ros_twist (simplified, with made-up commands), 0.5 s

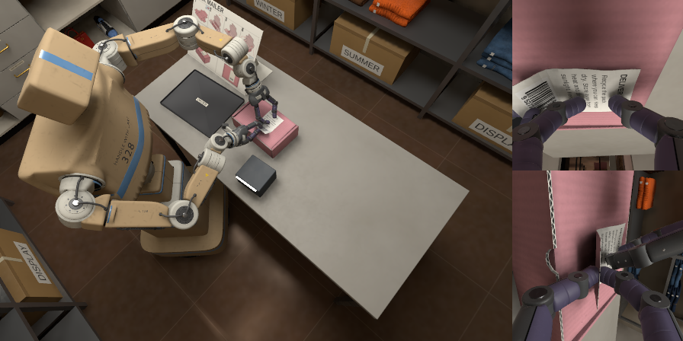R 536 109 95, 63 57 -53, 39 35 85, 0, tips 0 -5 145, 0 6 146. L 585 157 91, 35 -37 -86, 74 68 0, 21, tips 0 19 145, 0 -19 146. Base. Camera 595 -535 1125, -7 41 -91, 100 -3 -9

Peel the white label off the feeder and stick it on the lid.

right_twist: {linear: {x: 0.002, y: 0.000, z: 0.003}, angular: {x: 0.00, y: 0.00, z: 0.00}}
right_gripper: {position: 0.000}
right_thumb: {thumb_x: 0.000, thumb_y: -0.040, thumb_z: 0.022}
right_index: {index_x: 0.000, index_y: 0.058, index_z: 0.034}
left_twist: {linear: {x: 0.001, y: 0.000, z: -0.001}, angular: {x: 0.00, y: 0.00, z: 0.00}}
left_gripper: {position: 0.004}
left_thumb: {thumb_x: 0.000, thumb_y: -0.015, thumb_z: -0.005}
left_index: {index_x: 0.000, index_y: 0.019, index_z: -0.008}
cmd_vel: {linear: {x: 0.000, y: 0.000}, angular: {z: 0.000}}
